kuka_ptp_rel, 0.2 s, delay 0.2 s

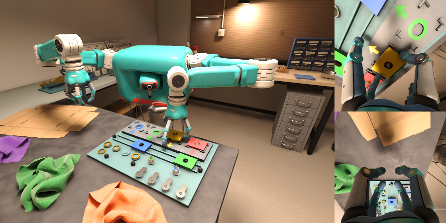R joints 97 47 -62 100 102 -102 -49, 446 -123 952, 1 -1 -100, -58 82 -1, 32, tips 0 -23 123, 23 0 123, 0 23 123, -23 0 123. L joints 78 73 -64 124 -85 88 -37, 399 259 848, 2 -2 -100, -26 -97 2, 59, tips 0 36 123, 76 0 122, 0 -36 123, -83 0 119. Torso joints 306. Base. Camera 919 432 1221, -83 -33 -46, -36 93 -3

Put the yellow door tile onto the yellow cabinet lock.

R: PTP_REL {A1 0.03, A2 -0.01, A3 0.01, A4 0.06, A5 0.02, A6 -0.01, A7 0.07}
R: GRIP(32.8)
L: PTP_REL {A1 -0.63, A2 0.18, A3 -0.15, A4 0.28, A5 -0.80, A6 -0.60, A7 -0.04}
L: GRIP(44.2)
